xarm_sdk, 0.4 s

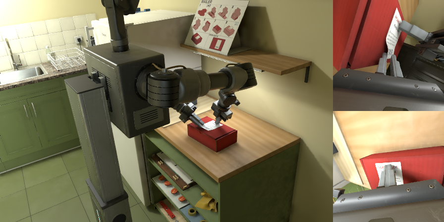R 574 68 90, 6 43 -90, 9 -90 -43, 0. L 479 93 98, 33 -77 -55, 21 -51 83, 11. Base. Camera -343 -984 843, 45 78 -43, 84 -53 -8
right.set_servo_cartesian([574.3, 67.8, 89.5, -154.5, -5.4, 3.0])
right.set_gripper_position(0)
left.set_servo_cartesian([479.0, 92.9, 98.1, 123.4, -0.2, 23.0])
left.set_gripper_position(87)
base.move(0.0, 0.0, 0.0)

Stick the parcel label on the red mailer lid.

right.set_servo_cartesian([574.8, 66.9, 82.8, -155.0, -5.4, 3.0])
right.set_gripper_position(3)
left.set_servo_cartesian([465.1, 126.9, 102.6, 124.0, 0.0, 23.0])
left.set_gripper_position(101)
